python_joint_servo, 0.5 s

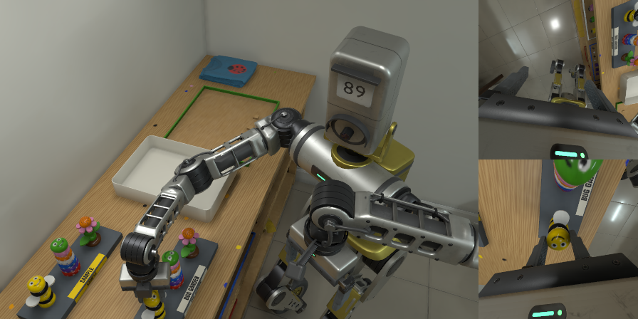R joints 76 13 -62 56 -116 102 162, 576 -116 124, 0 0 -100, -82 57 0, 43. L joints 153 39 -120 100 137 -98 51, 359 186 400, 0 0 -100, 0 -100 0, 110. Torso joints 351. Base. Camera 707 410 1069, -44 -58 -69, -80 61 1
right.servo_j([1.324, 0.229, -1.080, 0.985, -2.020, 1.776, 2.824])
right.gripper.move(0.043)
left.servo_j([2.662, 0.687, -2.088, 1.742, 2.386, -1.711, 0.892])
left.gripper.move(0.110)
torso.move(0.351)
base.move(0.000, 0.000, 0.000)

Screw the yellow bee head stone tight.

right.servo_j([1.323, 0.229, -1.081, 0.987, -2.018, 1.776, 2.819])
right.gripper.move(0.053)
